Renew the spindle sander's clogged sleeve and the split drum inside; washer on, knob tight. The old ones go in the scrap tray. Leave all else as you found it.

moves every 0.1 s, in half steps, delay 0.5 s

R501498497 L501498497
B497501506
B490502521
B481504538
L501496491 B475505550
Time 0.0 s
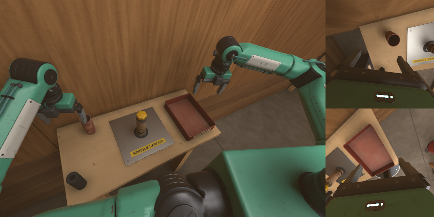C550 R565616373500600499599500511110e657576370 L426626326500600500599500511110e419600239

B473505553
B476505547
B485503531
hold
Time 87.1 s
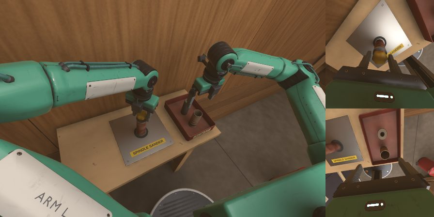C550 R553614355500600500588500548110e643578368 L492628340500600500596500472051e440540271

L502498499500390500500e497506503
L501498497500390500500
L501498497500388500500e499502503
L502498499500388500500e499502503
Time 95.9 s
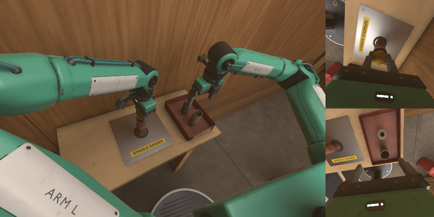C550 R553614355500600500588500548110e643578368 L492629340500600500439500579039e444534271

L501496497502608499500
L502496499502608499500e487528504
L502496499502608499500
L502496499502608499500
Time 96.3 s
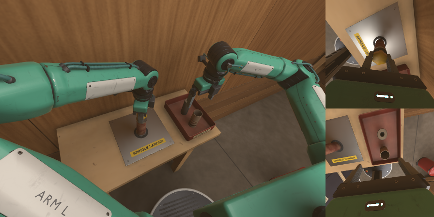C550 R553614355500600500588500548110e643578368 L492629340500600500517501599039e439540272

L502496499502608499500e486528502
L502496499502608499500
L502496499502608499500e494510502
L502496499502608499500e500498500
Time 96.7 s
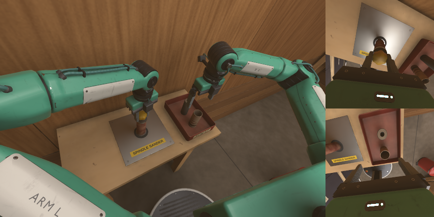C550 R553614355500600500588500548110e643578368 L492629340499600500576501564039e435547272

L502496499502608499500
L502496499500608500500e498504501
L502496499500608500500e501500502
L501496497500608500500
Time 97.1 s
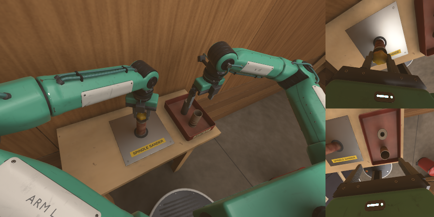C550 R553614355500600500588500548110e643578368 L492629340499600500598501480039e433552272

L501496497500608500500
L501496497500608500500e503496501
L501496497500608500500
L501496497500608500500
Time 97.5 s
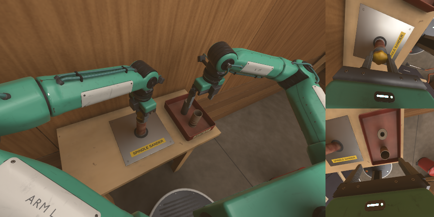C550 R553614355500600500588500548110e643578368 L492629340499600500562501421039e433552272

L501496497500608500500e505492503
L501496497500610500500
L501496497500608500500
L501496497500608500500e501500504
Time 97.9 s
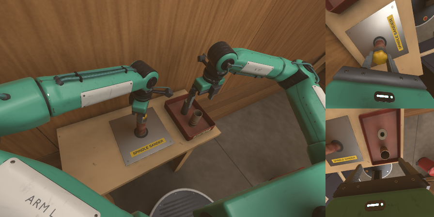C550 R553614355500600500588500548110e643578368 L492629340499600500487500401039e433552272

L501496497500608500500
L501496497500604500500
L501496497500586500500
L501496497500562500512
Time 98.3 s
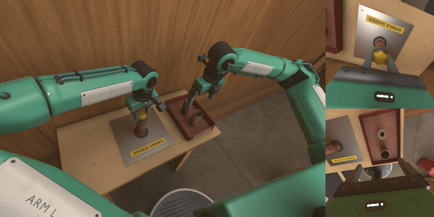C550 R553614355500600500588500548110e643578368 L492629340500600500414500450039e433552272

L501496497500534500500
hold
hold
L502500499500492500500
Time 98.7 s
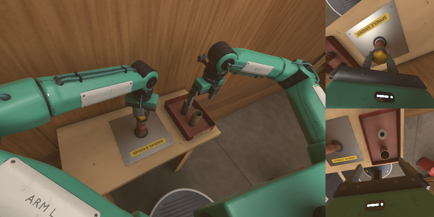C550 R553614355500600500588500548110e643578368 L492629340500600500403500524039e432553272

L501500497500454500500
L501498497500414500500
L504496499500394500500e509484501
L504498499500388500500
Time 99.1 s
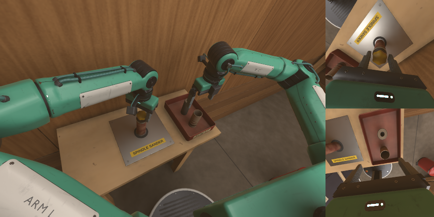C550 R553614355500600500588500548110e643578368 L492629340500600500410500544051e432554272

L502498499500388500500
L501498497500388500500
L501498497498388501500e514478504
L501498497498390501500
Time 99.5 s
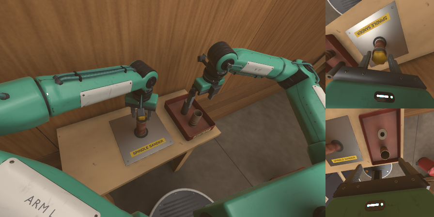C550 R553614355500600500588500548110e643578368 L492629340500600500400500503051e433552272

L502498499500390500500
L502498499500388500500
L501498497500388500500e516480503
L501498497500390500500e504500505
